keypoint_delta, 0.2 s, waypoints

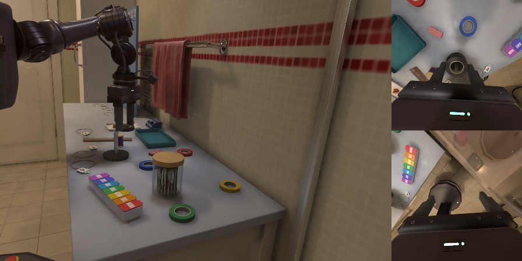R -299 71 312, 0 100 0, -27 0 -96, 110. L -201 205 757, 1 100 0, -26 0 -97, 54. Base. Camera 316, 2 26 96, 100 -8 0

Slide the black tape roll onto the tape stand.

R500500500500500500500500500 L474498506501499510497499494 B500500500
